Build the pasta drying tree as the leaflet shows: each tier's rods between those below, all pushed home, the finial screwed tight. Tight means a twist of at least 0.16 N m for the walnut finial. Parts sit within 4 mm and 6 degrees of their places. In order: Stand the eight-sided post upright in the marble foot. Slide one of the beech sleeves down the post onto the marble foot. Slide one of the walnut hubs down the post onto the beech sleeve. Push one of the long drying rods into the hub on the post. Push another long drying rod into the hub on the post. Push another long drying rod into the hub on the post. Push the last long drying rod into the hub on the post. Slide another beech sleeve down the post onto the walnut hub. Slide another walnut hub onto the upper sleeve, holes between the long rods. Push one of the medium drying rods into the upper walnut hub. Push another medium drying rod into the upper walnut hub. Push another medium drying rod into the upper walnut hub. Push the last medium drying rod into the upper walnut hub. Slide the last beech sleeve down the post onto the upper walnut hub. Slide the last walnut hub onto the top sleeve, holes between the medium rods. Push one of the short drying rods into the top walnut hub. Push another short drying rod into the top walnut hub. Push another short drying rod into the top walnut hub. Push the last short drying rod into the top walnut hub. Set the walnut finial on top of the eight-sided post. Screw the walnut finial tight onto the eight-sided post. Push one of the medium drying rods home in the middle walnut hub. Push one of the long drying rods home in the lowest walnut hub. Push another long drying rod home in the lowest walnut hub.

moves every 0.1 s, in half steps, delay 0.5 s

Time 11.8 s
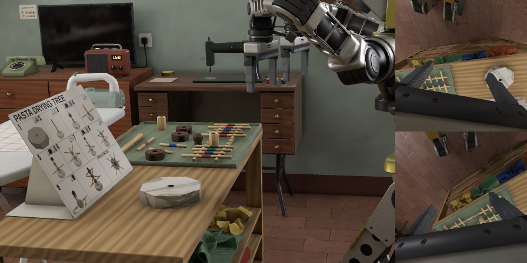C514 R572585760500600500442500418110e615543816 L540582702500600500442500418110e553520632

hold
R503502507499508502500 L495492489500494500500
R506506519499522502500 L487480477500484500500
R512512532498538503500 L478468461500474500500
R517516543497550505500 L472460449500468500500
R518516548495558507500 L471454444500464500500
R518518551495562507500 L470454441500464500500
R520518552494564505500 L475460449498468499500
R520518552493562507500 L478468461497474501500
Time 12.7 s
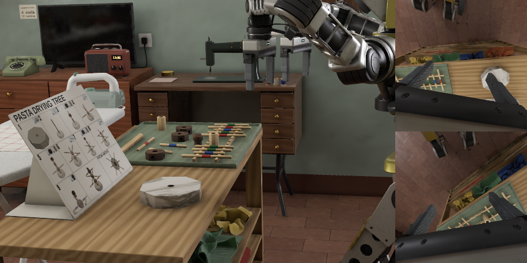C514 R572586762499600499434499425110e617544817 L538579699500600500449500414110e554521629

R519518554493562507500 L487480477497484501500
R519518554492562504500e562510526 L495492489
R518518551489562505500e563510521 L498500496500498500500
R518516551489562505500e564514520
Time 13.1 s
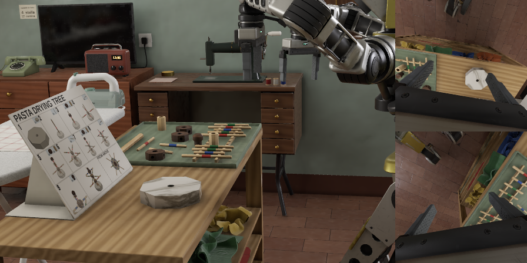C514 R577590774493600497406492466110e630547827 L531569686501600501475501403110e558528620

R520518552488562504500e562520516
R520518552488560504500e564518512
R520518552486560503500
R517516553485560504500
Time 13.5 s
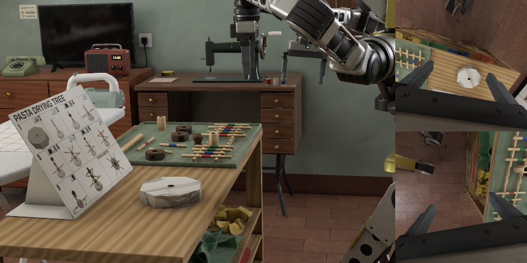C514 R581594786486599495402487512110e644549833 L529566683500600500482500402110e559528619

R517518553485562504500
R520518552484560501500
R520518552484560501500
R518518551483560503460
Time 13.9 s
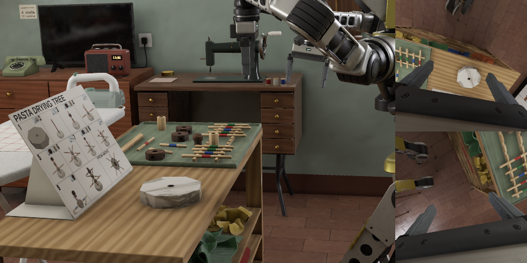C514 R585597795482598494415487551110e654553835 L529566683500600500482500402110e559528619

R520518552482560502460
R520516552480560501460
R518518551479558503467
R518518551479558503500
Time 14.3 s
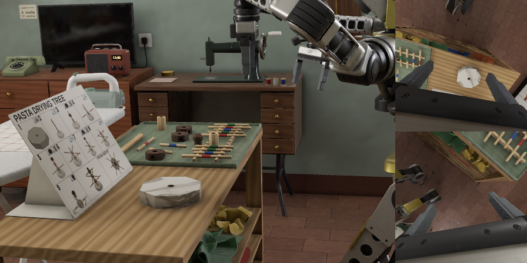C514 R589601807477597492446494584110e667557836 L529566683500600500482500402110e559528619

R520518552478558500500
R519516554478558500500
R519518554476558500500
R518516551476558500500
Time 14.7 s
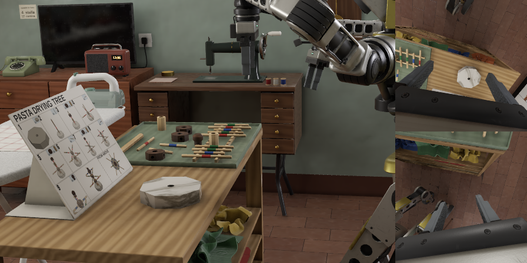C514 R593605818471595490488507599046e678560835 L529566683500600500482500402110e559528619

R520518552476558500500
R520516552474556499500
R520518552474556499500
R518518551472556498500
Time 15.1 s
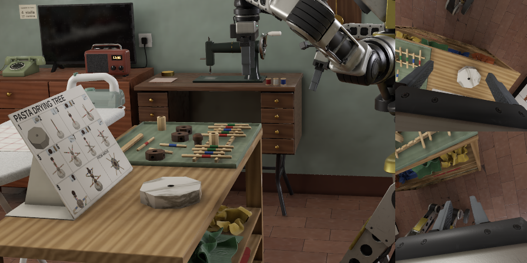C514 R597609829465593488531523592037e687563833 L529566683500600500482500402110e559528619

R518518551472556498500
R520516552471556500500
R520516552470556499500
R520518552468554497500
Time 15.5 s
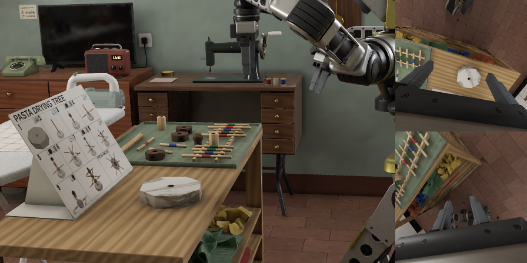C514 R601612840460591486565539565037e692564830 L529566683500600500482500402110e559528619

R518518551468552497500
R518518551468552497500e495498504
R519516554468554497500e492498504
R519516554466554496500e490500508
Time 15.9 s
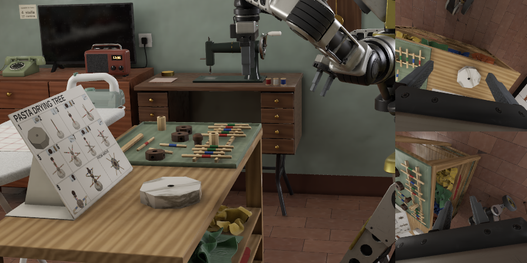C514 R605616852454588485585548523037e695565829 L529566683500600500482500402110e559528619

R520518552466552496500e484504509
R518516551466550496500e479506510
R520518552465550495500e476506510
R520518552462550496500
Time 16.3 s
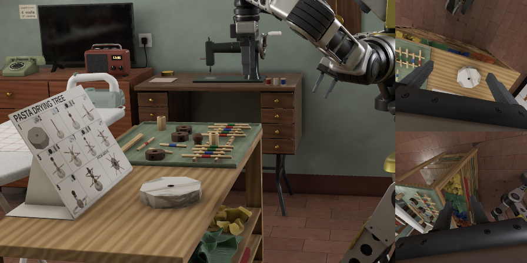C514 R609620863450585482586546477037e694565830 L529566683500600500482500402110e559528619

R518516551462548496500
R518516548465546495500
R515514542469540496500
R513510531478530497500
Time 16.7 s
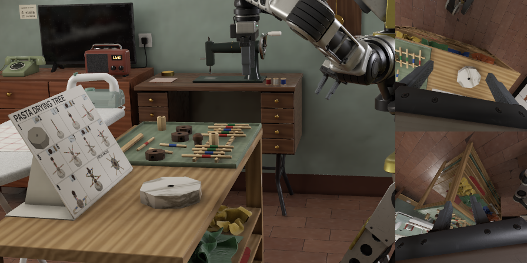C514 R613623874445581481569532436037e691566831 L529566683500600500482500402110e559528619

R506506519487518498500
hold
hold
hold
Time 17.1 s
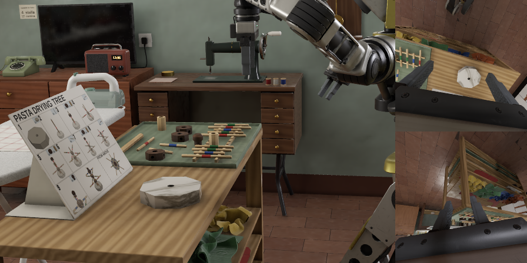C514 R618627886440577479539506408037e681568834 L529566683500600500482500402110e559528619

B500500505
B500500515
B500500522
L500500500 B500500518
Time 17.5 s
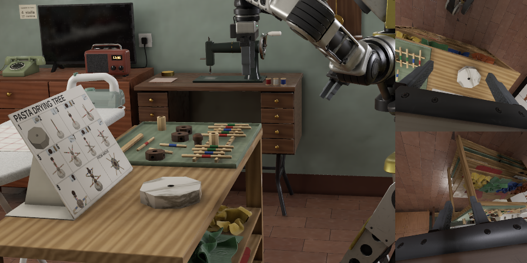C514 R618628888439576479532500405037e679569835 L529566683500600500482500402110e559528619

B501500509
B503500509
B506500518
B510500529
R497500498 L498500499 B513501539
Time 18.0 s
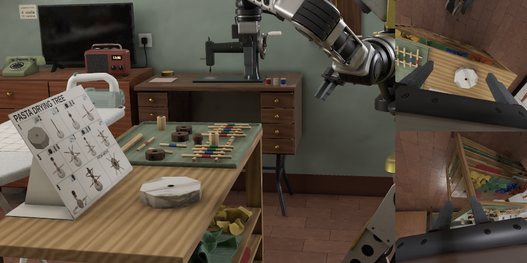C514 R612628887440576477536500407037e674569836 L530566678500600500486500401110e562528616

B516501548
R497500501 L499500497 B519501556
R497500501 B521501563
B523501569
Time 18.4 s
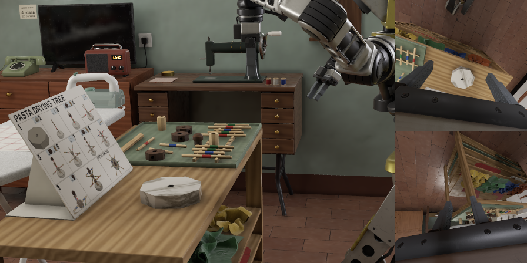C514 R604628887441576475539500408037e668569838 L531566675500600500490500401110e565528614

B524502574
B526502578
R498500499 B527502580
B527502581
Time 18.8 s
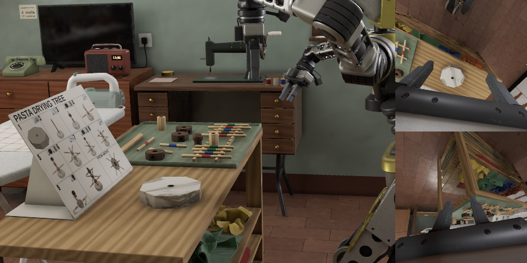C514 R574628883445576467551500414037e644569844 L531566663500600500503500400110e573528607

B527502581
B526502580
B525502577
B524502573
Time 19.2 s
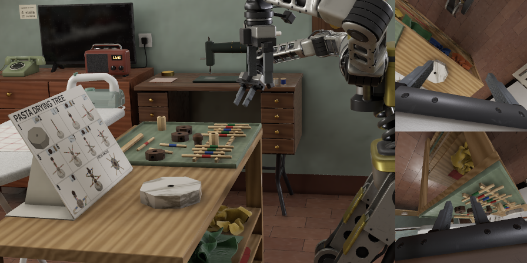C514 R522628866455576454571500430037e595569845 L535566643500600500528500404110e592528598

B523501568
B521501562
R502500501 B518501555
B515501546
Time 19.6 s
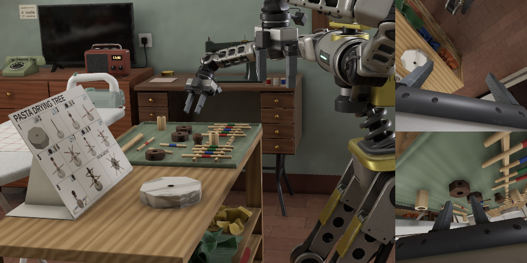C514 R483628842465577446584500446037e563570838 L542566626500600500548500412110e605528595

B512500537
R501500503 B509500528
L499500502 B506500518
R501500503 B503500508
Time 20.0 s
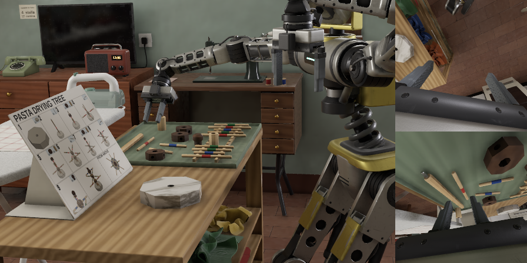C514 R447628808479577439594500467037e524569821 L554566611500600500566500425110e624528595

R502500504 L499500502
hold
hold
hold
